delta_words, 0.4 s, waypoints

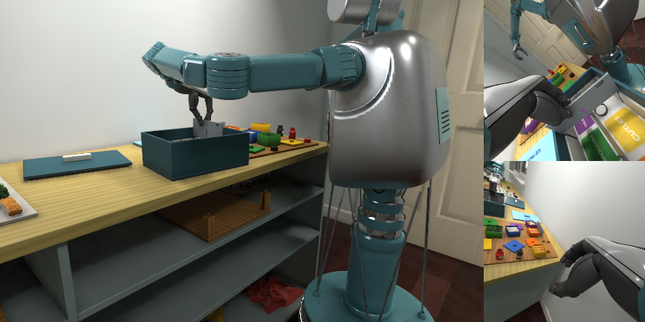R 343 26 1553, -17 95 -28, -98 -15 11, 48, tips 15 15 124, 21 78 126, 4 78 125. L -118 140 953, 11 99 6, -77 12 -63, 0, tips 15 -41 123, 24 -53 125, 7 -53 125. Base. Camera 1068, 1 27 96, 100 -2 0

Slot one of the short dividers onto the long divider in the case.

R right 0 open 1t500499500i500500500m500500500 L down 8 near 1 tipaway 2 ccw 3 tipright 1t506456470i492528483m497523485 B500500500
